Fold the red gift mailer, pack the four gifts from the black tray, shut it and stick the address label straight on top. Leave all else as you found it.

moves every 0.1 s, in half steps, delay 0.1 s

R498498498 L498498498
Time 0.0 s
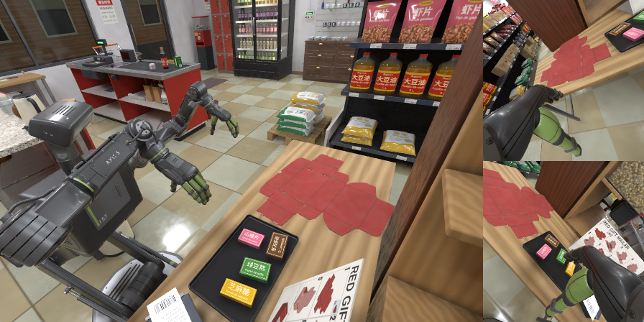C535 R454618377499600500595501468096t515488623i521606624m504606625r487607622l472604602e400584316 L471626489500600501405500531096t515512623i521394624m504394625r487393622l472396602e405632526

R498496498 L498494498
R498488498e502490502 L498486498e500492500
R498478500e502478502 L498476498e500482500
R498468500e502466502 L498468498e500472500
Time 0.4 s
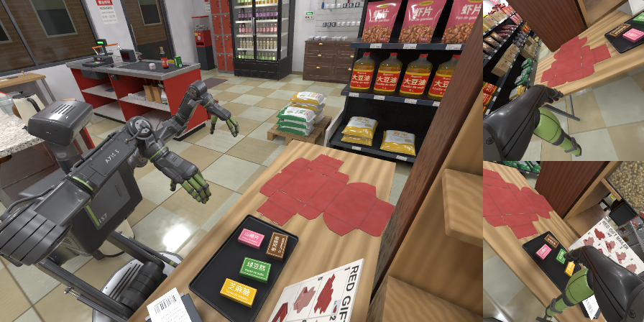C535 R454616377499600500595501468096t515488623i521606624m504606625r487607622l472604602e399583316 L470624489500600500405500531096t515512623i521394624m504394625r487393622l472396602e405631526

R498460498e502460502 L500460500e500464500
R498450498e499456504 L500450500e500454500
R498446498e499456506 L498444498e498448502
R498452500e499458504 L498450498e500454500
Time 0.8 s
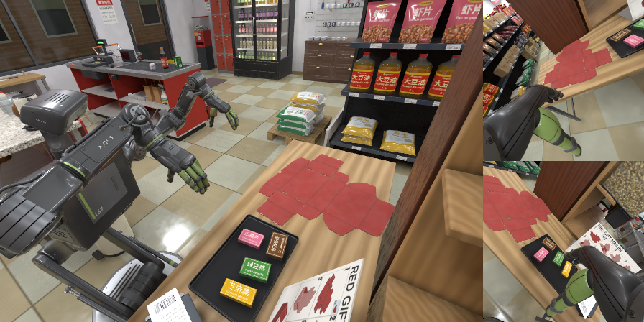C535 R454606377499600500595501468096t515488623i521606624m504606625r487607622l472604602e399575316 L471615489500600501405500531096t515512623i521394624m504394625r487393622l472396602e405622526

R498458498e502460502 L498458498e500462500
R500460498e502460502 L498460498e500464500
R498462498e502460502 L498462498e500466500
R498460498e502460502 L498458498e500464500
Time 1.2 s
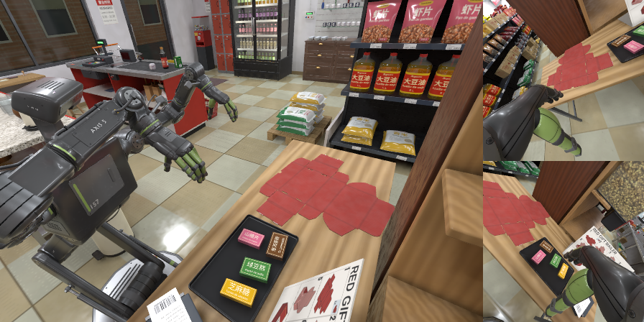C535 R454597377499600500595501468096t515488623i521606624m504606625r487607622l472604602e399566316 L471605489500600501405500531096t515512623i521394624m504394625r487393622l472396602e405612526

R498456498e502458502 L498456498e500460500
R498456500e500456502 L498454498e500460500
R498456500e499456504 L498454498e500460500
R498460498e502460502 L498458500e500464500
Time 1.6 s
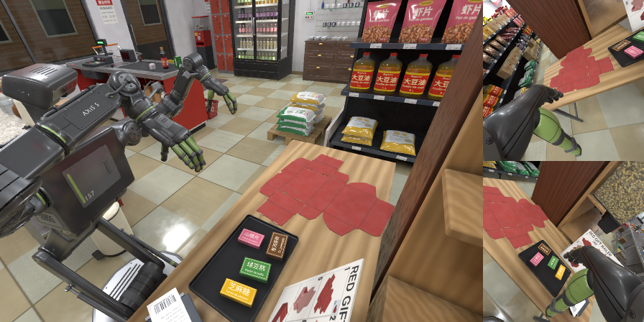C535 R454588377499600500595501468096t515488623i521606624m504606625r487607622l472604602e399556316 L471596489500600501405500531096t515512623i521394624m504394625r487393622l472396602e405603526

R496460497e502460500 L498460500e500466500
R496456497e502458502 L498456498e500462500
R498456498e502458502 L496456497e500460500
R498458500e502458502 L496456497e500462500
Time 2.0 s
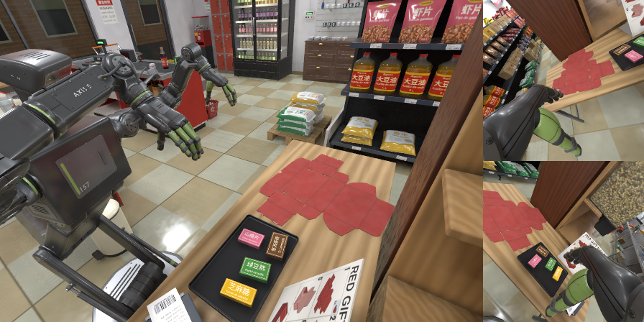C535 R454578377499600500595501468096t515488623i521606624m504606625r487607622l472604602e399547316 L471587489500600500405500531096t515512623i521394624m504394625r487393622l472396602e405594526

R496456499e502458502 L496456497e502462500
R496456499e500456502 L498454500e500460500
R496458497e500458502 L498456500e500462500
R496462497e502462502 L496462497e502468500
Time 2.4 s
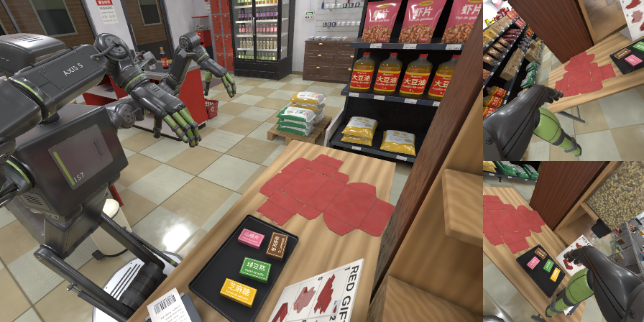C535 R454569377499600500595501468096t515488623i521606624m504606625r487607622l472604602e399538316 L471577489500600501405500531096t515512623i521394624m504394625r487393622l472396602e405584526

R496472497e504466501 L496472497e502478498
R498482500e504478501 L496482499e502488498
hold
R496498497
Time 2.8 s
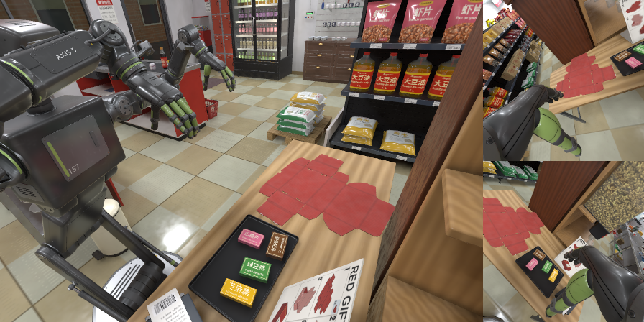C535 R454564377499600500595501468096t515488623i521606624m504606625r487607622l472604602e400531316 L471573489500600501405500531096t515512623i521394624m504394625r487393622l472396602e405579526

hold
L496494497
hold
hold
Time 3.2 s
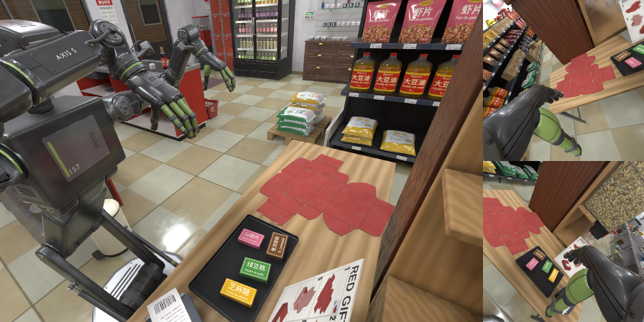C535 R454564377499600500595501468096t515488623i521606624m504606625r487607622l472604602e400531315 L471573489500600500405500531096t515512623i521394624m504394625r487393622l472396602e405579526

B501503499
B501508498
B502514496
B503519495
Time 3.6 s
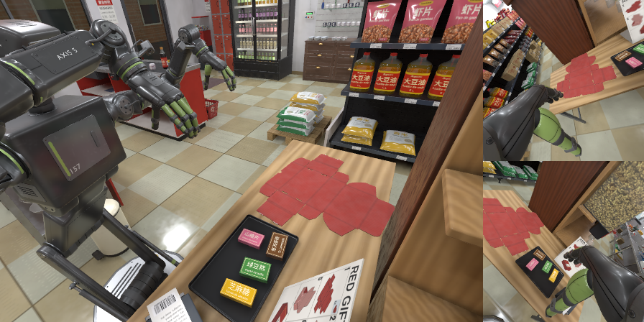C535 R455564378499600500595501468096t515488623i521606624m504606625r487607622l472604602e400531317 L472572490500600501405500531096t515512623i521394624m504394625r487393622l472396602e406579527

B504524494
B505528492
B506532491
B507536490
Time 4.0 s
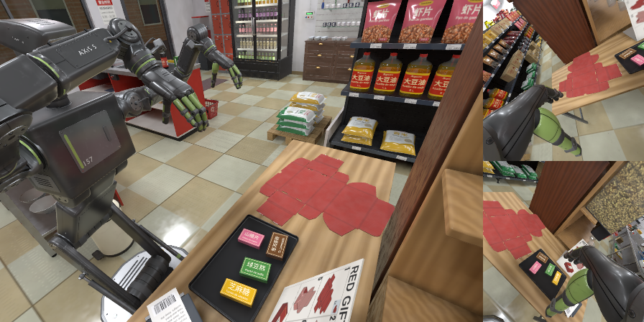C535 R460564387499600500594501466096t515488623i521606624m504606625r487607622l472604602e403531325 L479573498500600500406500533096t515512623i521394624m504394625r487393622l472396602e413579535

B507540489
B508543488
B508547487
B509550486
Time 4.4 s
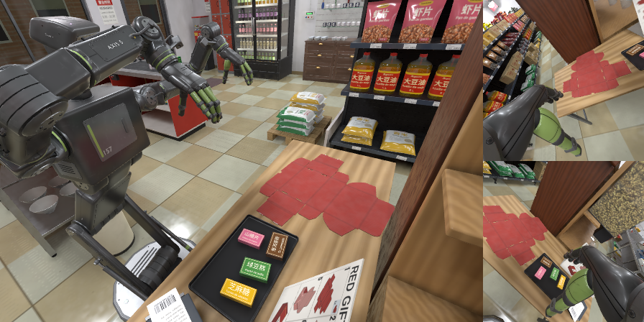C535 R468564399499600500593501463096t515488623i521606624m504606625r487607622l472604602e409531339 L491573509500600501407500537096t515512623i521394624m504394625r487393622l472396602e426579548

B509553486
B510555485
B510556485
B511557484
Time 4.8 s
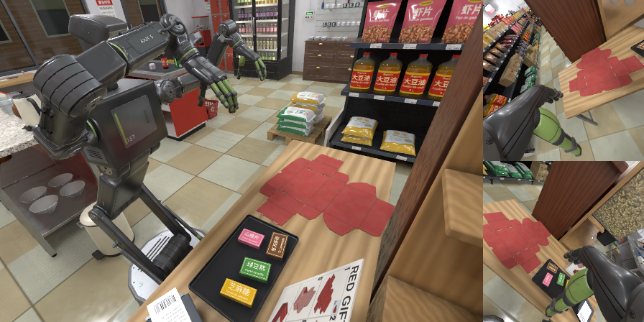C535 R479564415499600500591501458096t515488623i521606624m504606625r487607622l472604602e418531357 L508573524500600500409500541096t515512623i521394624m504394625r487393622l472396602e444579566

B511558484
B511559484
B510559484
B510559484
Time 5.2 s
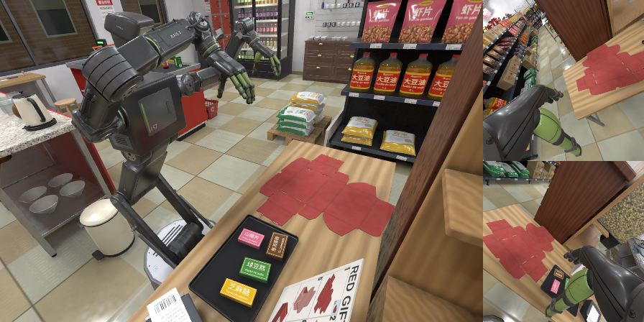C535 R493564431499600500589501454096t515488623i521606624m504606625r487607622l472604602e428531376 L527573539500600501411500545096t515512623i521394624m504394625r487393622l472396602e465579584

B510558484
R496498499 B511556484
B510554485
B510552486
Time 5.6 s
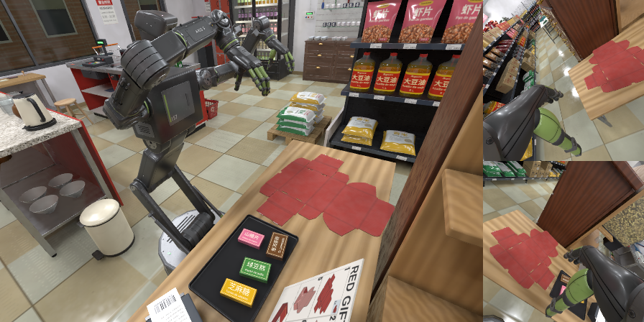C535 R506564447499600500586501450096t515488623i521606624m504606625r487607622l472604602e439531396 L545573553500600500413500550096t515512623i521394624m504394625r487393622l472396602e486579601

B509550486
B508547487
B508544488
B507540489
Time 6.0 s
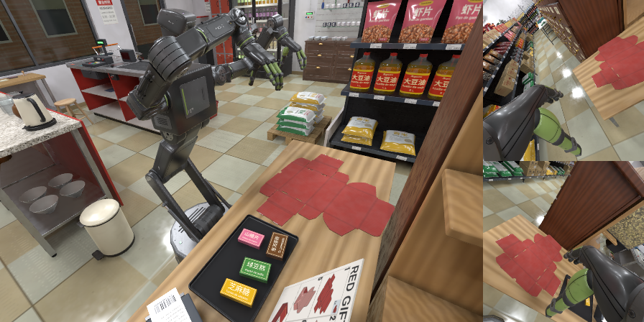C535 R519564460499600500584501446096t515488623i521606624m504606625r487607622l472604602e449531412 L562573564500600501415499553096t515512623i521394624m504394625r487393622l472396602e506578615

B506536490
B506532491
B505528492
B504524494
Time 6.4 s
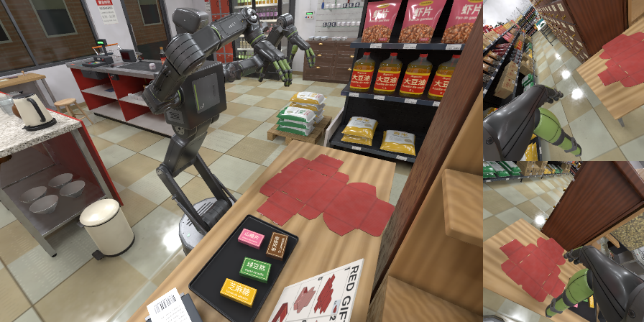C535 R528564469499600500583501444096t515488623i521606624m504606625r487607622l472604602e458531423 L574573571500600500417500556096t515512623i521394624m504394625r487393622l472396602e520578624

B503519495
B502513496
B501508497
hold
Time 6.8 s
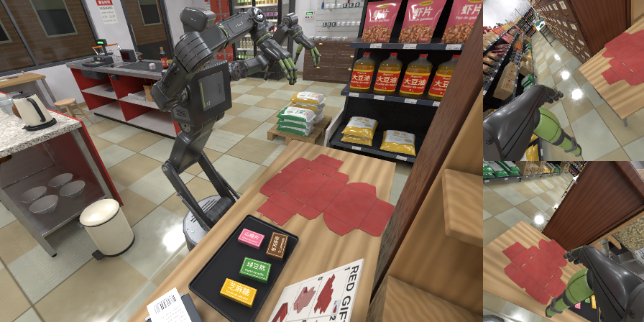C535 R533564473499600500582501442096t515488623i521606624m504606625r487607622l472604602e462531429 L581573575500600500418499557096t515512623i521394624m504394625r487393622l472396602e528578629

hold
hold
hold
hold
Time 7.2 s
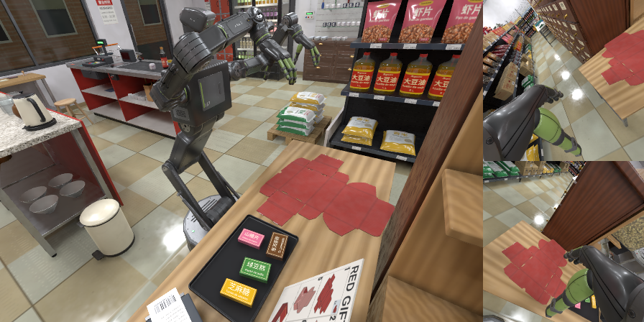C535 R532564473499600500582501442096t515488623i521606624m504606625r487607622l472604602e462531429 L580572575500600501418500557096t515512623i521394624m504394625r487393622l472396602e529578630

hold
L498502500
L503512496500498502500
L511528495497496504500
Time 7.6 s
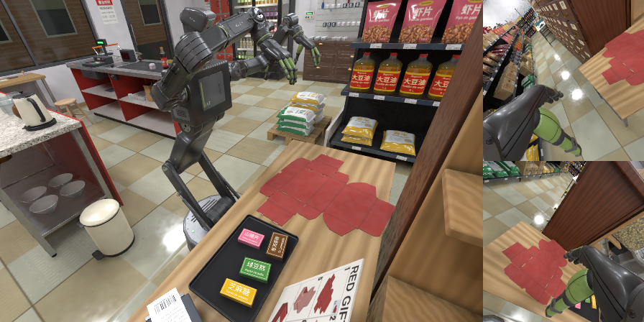C535 R532564473499600500582501442096t515488623i521606624m504606625r487607622l472604602e463531430 L581573575500600500418499557096t515512623i521394624m504394625r487393622l472396602e529579629

L517544494497492508500e507540491
L524562487497492510500e515552480
L527576478497492510500e516562474
L527590463497494510500e517566468
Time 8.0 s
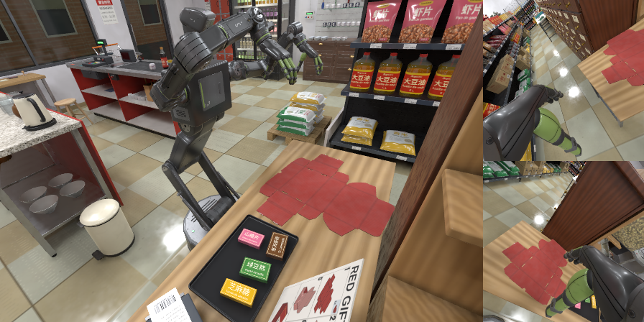C535 R532564473499600500582501442096t515488623i521606624m504606625r487607622l472604602e463531430 L586586573493600498415495552096t515512623i521394624m504394625r487393622l472396602e530586627

L524598445496496512500e520568458
L520600428499498510500e522574446
L513596409501502508500e525570435
L503592389501506506500e526564427
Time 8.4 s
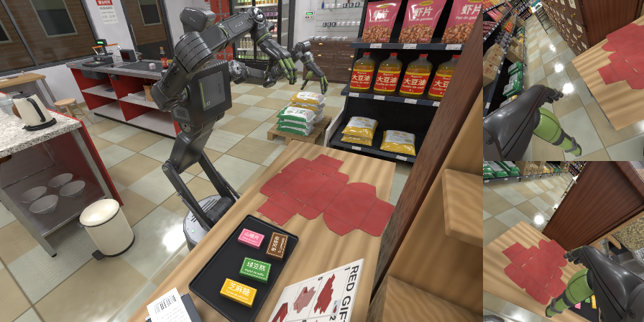C535 R532564473499600500582501442096t515488623i521606624m504606625r487607622l472604602e462531430 L591608560484599496414488550096t515512623i521394624m504394625r487393622l472396602e535602618

L495580378502510502500e525556421
L484568371504512499500e524548414
L476552367505514495500
L470538371503516492500
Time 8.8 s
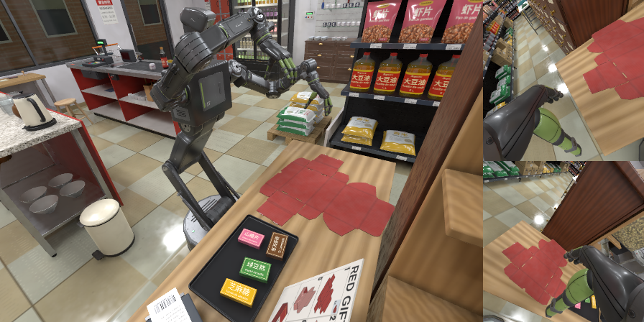C535 R532564473499600500582501442096t515488623i521606624m504606625r487607622l472604602e462531430 L590626533482598501419485556096t515512623i521394624m504394625r487393622l472396602e541614600

L466526380501518490500
L464516394502516488500
L466508412501514490500
L471502433501510492500e508502457
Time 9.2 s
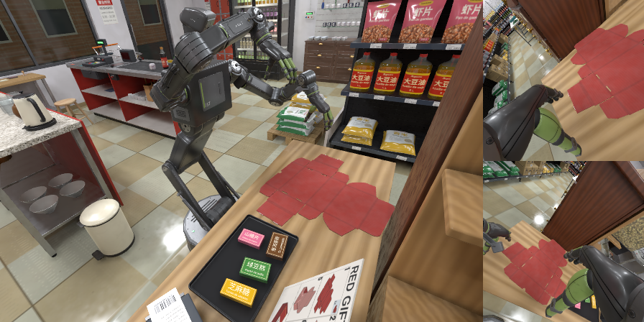C535 R532564473499600500582501442096t515488623i521606624m504606625r487607622l472604602e463531430 L584632508489599505425489566096t515512623i521394624m504394625r487393622l472396602e544619582

L478500455501508492500
L487496476
hold
R496498499 L498498500
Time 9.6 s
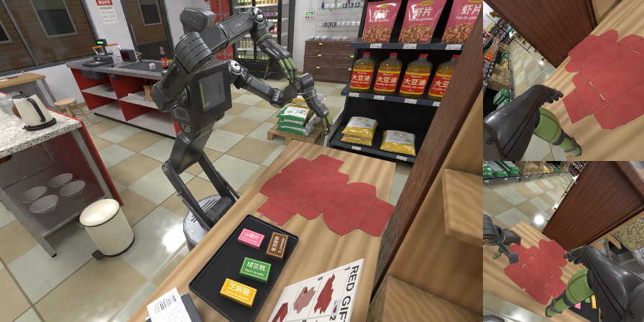C535 R532564473499600500582501442096t515488623i521606624m504606625r487607622l472604602e463531430 L581633499494600506428491569096t515512623i521394624m504394625r487393622l472396602e545620575

hold
hold
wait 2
L494496499
L494494499
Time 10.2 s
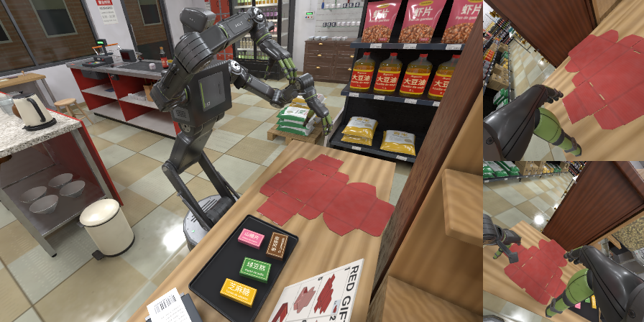C535 R532564473499600500582501442096t515488623i521606624m504606625r487607622l472604602e463531430 L581633499494600506428491569096t515512623i521394624m504394625r487393622l472396602e545620575

hold
hold
R496538471500502500500 L522532475
R494580441502504500500 L548568448
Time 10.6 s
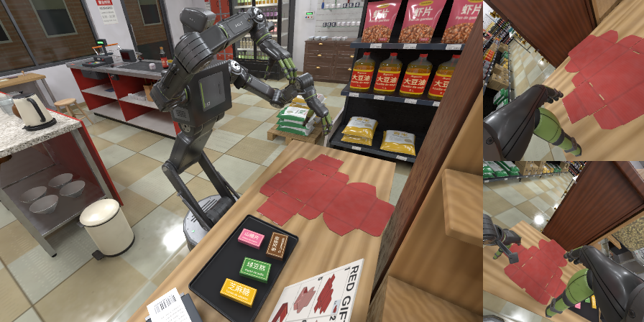C535 R532565473500600500582500442096t515488623i521606624m504606625r487607622l472604602e463531430 L581633499494600506428491569096t515512623i521394624m504394625r487393622l472396602e545620575

R494596426504504503500 L557582435
R496594429502504502500e479552449 L557580435
R495594433502504500500e476550454 L557580441498500498500
R493592436502504500500 L552572449
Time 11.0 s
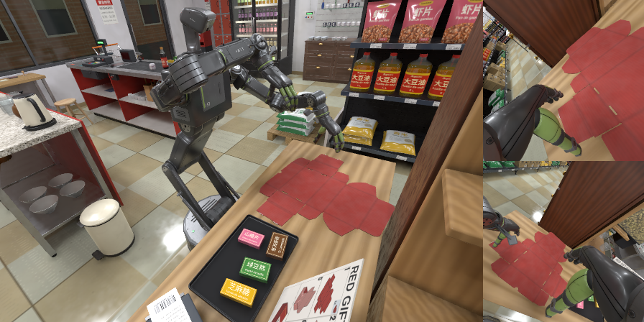C535 R532587457498600502580503440096t515488623i521606624m504606625r487607622l472604602e459542418 L594652486493599507428490569096t515512623i521394624m504394625r487393622l472396602e544622564

R493592436500504502500 L531544468
R495592435500504502500
R495592435502506500500
R495592435502506500500e475552474 L498498502
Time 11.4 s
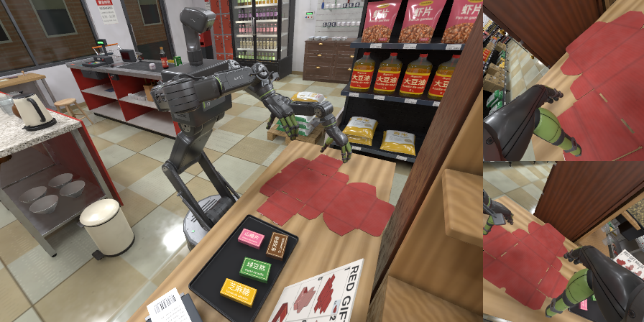C535 R531608442497600503578505437096t515488623i521606624m504606625r487607622l472604602e453554410 L600660480493600506428491569096t515512623i521394624m504394625r487393622l472396602e544621556

R495592435502504502500e475546478
R497592435502504502500e480550483
R497592435e480550485
R497592433500504500500e485548490
